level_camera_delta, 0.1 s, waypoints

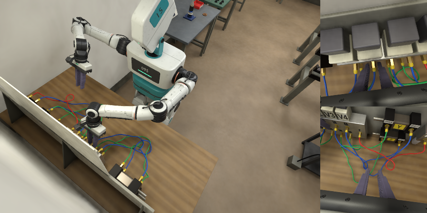R -411 854 719, -20 94 -29, -83 0 56, 26. L -290 961 389, -17 95 -27, -84 0 55, 26. Base. Camera 1095, 8 82 57, 100 -9 0

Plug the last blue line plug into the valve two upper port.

R500500500 L502498502500501500500 B500500500
